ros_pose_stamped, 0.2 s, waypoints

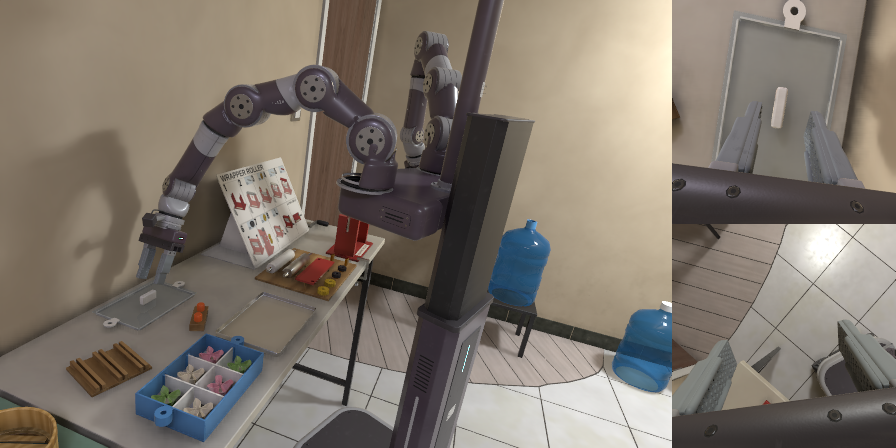R 207 -417 231, -16 -42 -89, -94 35 0, 94. L 422 500 69, -13 40 -91, 95 32 1, 41. Base. Camera -459 980 575, 56 -76 -32, -77 -63 13
right_pose: {position: {x: 0.2072, y: -0.4166, z: 0.2314}, orientation: {x: 0.557, y: -0.798, z: 0.131, w: 0.191}}
right_gripper: {position: 0.0940}
left_pose: {position: {x: 0.4218, y: 0.4999, z: 0.0691}, orientation: {x: -0.569, y: -0.794, z: -0.128, w: 0.171}}
left_gripper: {position: 0.0408}
base: {forward: 0.0000, left: 0.0000, turn_left: 0.000}

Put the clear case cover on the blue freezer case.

right_pose: {position: {x: 0.2076, y: -0.4164, z: 0.2314}, orientation: {x: 0.556, y: -0.798, z: 0.131, w: 0.191}}
left_pose: {position: {x: 0.4199, y: 0.5010, z: 0.0622}, orientation: {x: -0.570, y: -0.794, z: -0.129, w: 0.171}}
base: {forward: 0.0001, left: -0.0001, turn_left: 0.000}
